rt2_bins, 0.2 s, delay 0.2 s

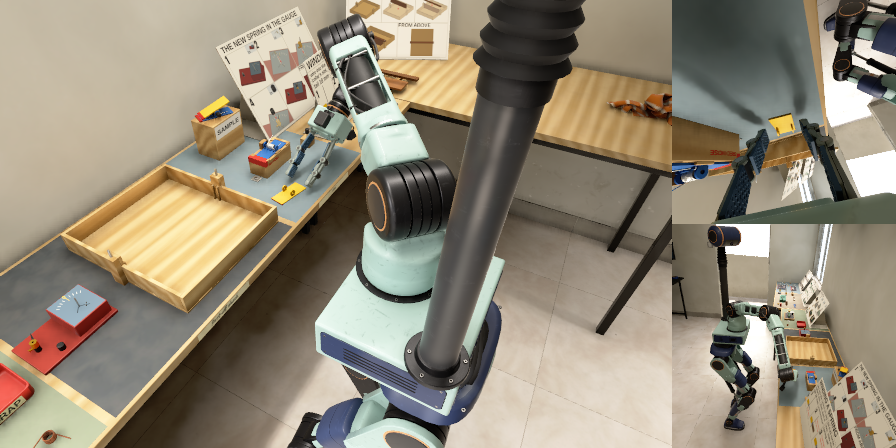R 427 -306 37, 15 75 -64, -98 20 0, 56. Base. Camera -118 492 732, 36 -65 -67, -87 -48 0

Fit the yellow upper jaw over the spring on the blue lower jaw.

0 128 129 125 128 128 128 152 128 128 128
